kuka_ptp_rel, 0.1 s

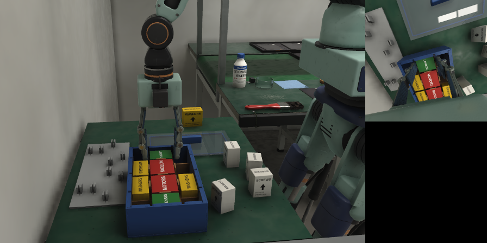R joints -17 50 -9 105 16 27 86, 501 81 831, 0 0 -100, -100 -1 0, 62. Torso joints 430. Camera 530 823 1217, -10 -92 -39, -99 11 0

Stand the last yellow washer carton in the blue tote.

PTP_REL {A1 0.13, A2 -0.90, A3 -0.17, A4 0.53, A5 -0.13, A6 0.36, A7 -0.19}
